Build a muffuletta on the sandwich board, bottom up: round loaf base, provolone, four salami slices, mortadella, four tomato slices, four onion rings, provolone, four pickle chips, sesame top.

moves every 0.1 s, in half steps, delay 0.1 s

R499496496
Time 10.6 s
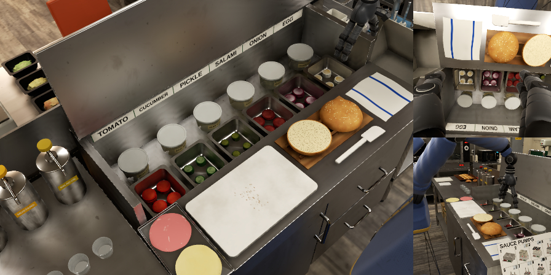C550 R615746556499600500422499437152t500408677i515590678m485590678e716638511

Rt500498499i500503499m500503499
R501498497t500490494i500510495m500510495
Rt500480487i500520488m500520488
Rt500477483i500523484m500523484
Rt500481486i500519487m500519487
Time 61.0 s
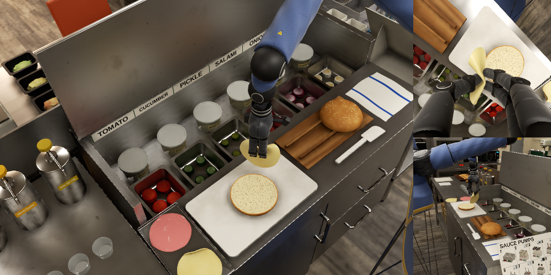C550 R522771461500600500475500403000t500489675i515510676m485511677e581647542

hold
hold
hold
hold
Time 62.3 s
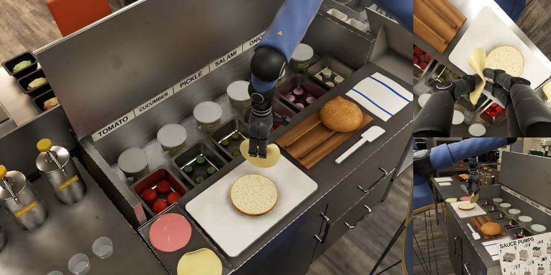C550 R522771461500600500475500403000t500489675i515510676m485511677e581647542

R502526492
R500536490
R499540488501500502500
R497536482503500501500
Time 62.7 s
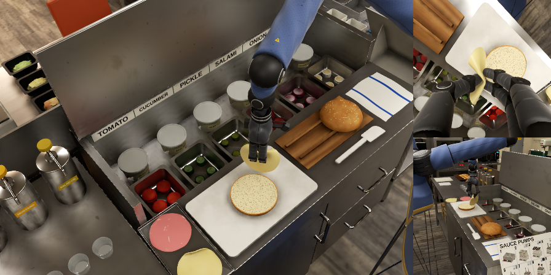C550 R522777460500600500475500403000t500489675i515510676m485511677e579650542

R496530476509500499500e458510471
R493522469512500496500e445500455
R490520461512500496500m500496499e437498444
R488522455515500497500e427490429
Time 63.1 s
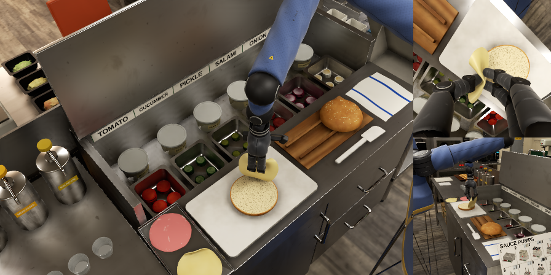C550 R521784455502600506475506403000t500489675i515510676m485511677e570653535

R490528454518500497500e418476406
R489530452519500496500e416488400
R486530451518500495500i500497499e422506405
R490530454515500494500e431500404
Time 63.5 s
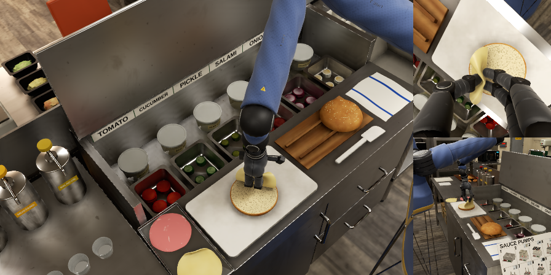C550 R518791445505598519475520405000t500489675i515510676m485510677e553649515

R492526460515500497500e443486403
R492518467510500498500e459492426
R495514475504500499500e478506464
R499506484490500502500t500502499i500499500m500498499e509512523
